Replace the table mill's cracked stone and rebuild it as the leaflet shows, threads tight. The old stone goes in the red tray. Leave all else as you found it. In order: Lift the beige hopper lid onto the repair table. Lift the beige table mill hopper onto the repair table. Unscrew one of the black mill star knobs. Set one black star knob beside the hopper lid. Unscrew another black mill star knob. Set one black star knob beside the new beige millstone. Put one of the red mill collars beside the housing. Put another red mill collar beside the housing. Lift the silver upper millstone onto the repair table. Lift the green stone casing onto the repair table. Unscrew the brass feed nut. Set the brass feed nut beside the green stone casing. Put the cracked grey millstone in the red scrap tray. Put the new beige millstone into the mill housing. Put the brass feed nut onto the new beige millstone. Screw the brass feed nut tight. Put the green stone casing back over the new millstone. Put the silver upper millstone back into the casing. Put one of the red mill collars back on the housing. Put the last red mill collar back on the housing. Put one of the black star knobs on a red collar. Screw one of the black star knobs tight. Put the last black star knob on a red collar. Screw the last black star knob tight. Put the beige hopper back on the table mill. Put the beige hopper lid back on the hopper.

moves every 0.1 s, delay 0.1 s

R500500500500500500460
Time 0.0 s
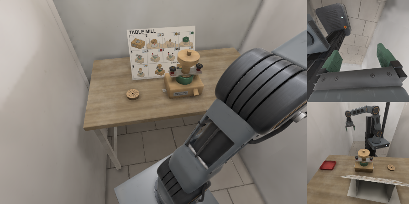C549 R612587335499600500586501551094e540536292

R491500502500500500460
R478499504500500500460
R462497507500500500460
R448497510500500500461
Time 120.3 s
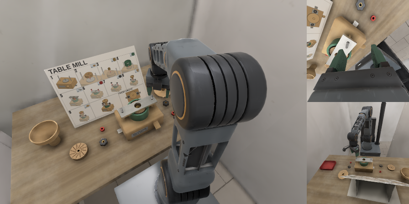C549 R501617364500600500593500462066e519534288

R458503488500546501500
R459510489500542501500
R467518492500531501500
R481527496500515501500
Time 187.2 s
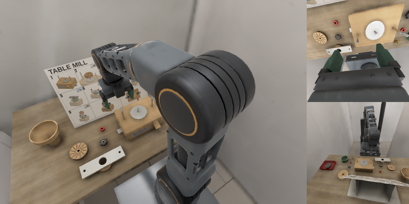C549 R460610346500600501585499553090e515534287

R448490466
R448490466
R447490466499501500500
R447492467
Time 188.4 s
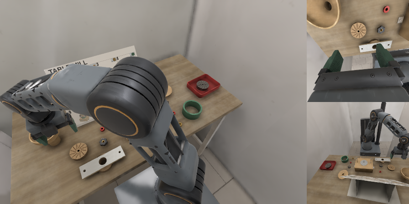C549 R417624317501600500586499552090e489541292

R500539501
R500539500
R500539500
R500538500
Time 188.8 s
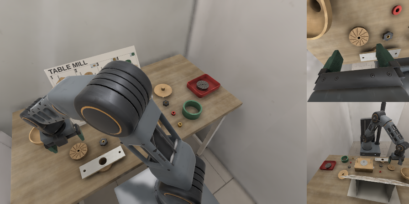C549 R417642317500600500586500552090e482545294

R500530500
R500521500
R500510500
hold
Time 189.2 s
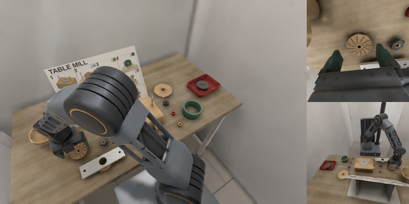C549 R417654317500600500586500552090e478548296

hold
hold
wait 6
R502510501
R504519502
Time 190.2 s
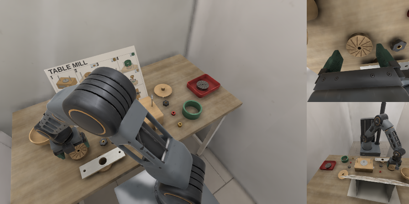C549 R417656317500600500586500552090e477549296

R503520502
R501514501
R501508500
hold
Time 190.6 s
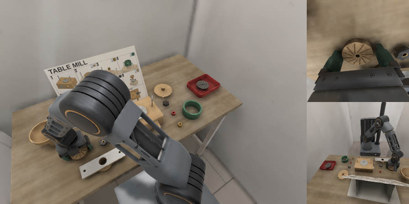C549 R418662318500600500586500552090e474551297

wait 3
R500500500500500500460
R500500500500500500460
R500500500500500500460
hold
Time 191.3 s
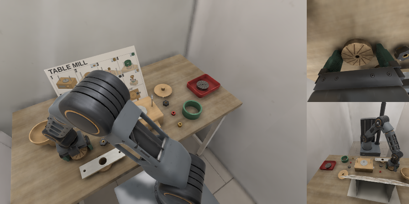C549 R418662318500600500586500552082e474551297

R500500500500500500460
R500500500500500500460
R500500500500500500490
R500500500500500500490
R500495500500500500490
R500485500
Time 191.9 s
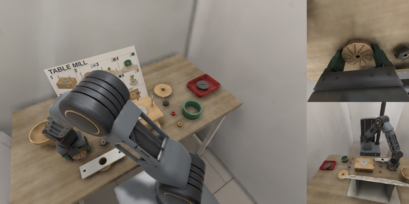C549 R418661317500600500586500552075e474551297

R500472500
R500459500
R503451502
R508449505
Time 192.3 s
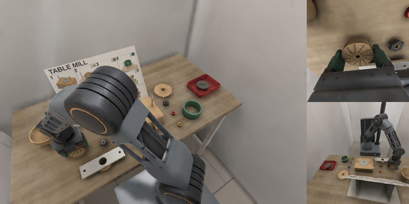C549 R418648318500600500586500552075e483545294

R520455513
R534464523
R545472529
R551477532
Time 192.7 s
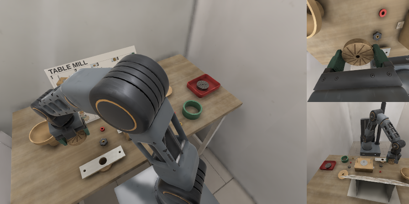C549 R429630325499600500586501552076e498538292

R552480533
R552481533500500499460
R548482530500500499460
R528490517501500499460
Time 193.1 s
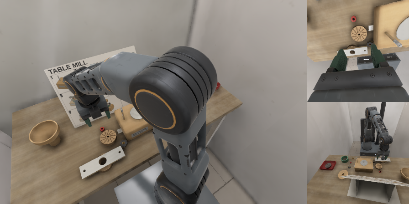C549 R451620339499600499586501552065e511534289

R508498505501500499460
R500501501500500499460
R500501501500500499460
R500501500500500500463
